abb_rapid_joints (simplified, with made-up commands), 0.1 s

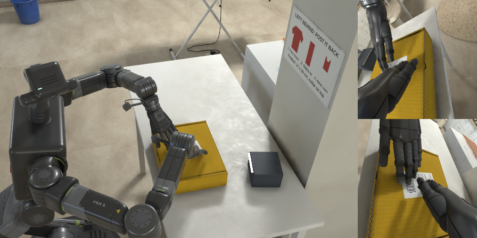R joints 99 42 -80 100 89 -70 3, 525 -116 78, -8 -11 -99, 57 81 -14, 30, tips 56 104 74, 27 143 96, 4 154 101, -17 142 102, -40 122 85. L joints 85 36 -63 112 80 -83 9, 456 62 77, -6 13 -99, -45 88 14, 30, tips 56 -104 75, 27 -144 97, 4 -154 101, -18 -145 98, -40 -123 86. Torso joints 173. Base. Camera 256 -1066 1187, 19 73 -66, 97 -25 0
T_ROB_R: MoveAbsJ [98.6,42.5,-79.9,100.4,89.0,-69.8,2.9], v10, fine, tool0;
T_ROB_R: g_MoveTo 29.8;
T_ROB_R: Set_thumb [55.9,103.8,74.0];
T_ROB_R: Set_index [27.1,143.5,96.3];
T_ROB_R: Set_middle [4.1,153.7,101.2];
T_ROB_R: Set_ring [-17.0,141.8,101.5];
T_ROB_R: Set_little [-40.2,122.4,85.1];
T_ROB_L: MoveAbsJ [85.0,35.8,-63.1,112.5,80.0,-82.6,9.2], v10, fine, tool0;
T_ROB_L: g_MoveTo 30.0;
T_ROB_L: Set_thumb [55.6,-103.8,74.7];
T_ROB_L: Set_index [26.8,-143.6,96.7];
T_ROB_L: Set_middle [4.2,-154.0,101.3];
T_ROB_L: Set_ring [-17.6,-144.6,97.5];
T_ROB_L: Set_little [-40.3,-122.7,85.5];
Set_torso [173.1];
Set_base [0.0,0.0,0.0];

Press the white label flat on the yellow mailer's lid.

T_ROB_R: MoveAbsJ [98.3,42.4,-80.1,100.4,88.7,-69.6,3.0], v30, fine, tool0;
T_ROB_R: g_MoveTo 29.5;
T_ROB_R: Set_thumb [55.9,103.8,73.9];
T_ROB_R: Set_index [27.0,143.5,97.1];
T_ROB_R: Set_middle [4.4,152.8,102.4];
T_ROB_R: Set_ring [-17.4,144.2,97.7];
T_ROB_R: Set_little [-39.9,122.4,85.5];
T_ROB_L: MoveAbsJ [84.8,35.9,-63.2,112.4,79.8,-82.4,9.0], v30, fine, tool0;
T_ROB_L: g_MoveTo 29.8;
T_ROB_L: Set_thumb [55.8,-104.2,74.8];
T_ROB_L: Set_index [26.8,-143.1,96.5];
T_ROB_L: Set_middle [4.2,-153.1,102.2];
T_ROB_L: Set_ring [-17.5,-144.4,97.8];
T_ROB_L: Set_little [-40.1,-122.0,85.9];
Set_base [-0.2,0.0,0.0];
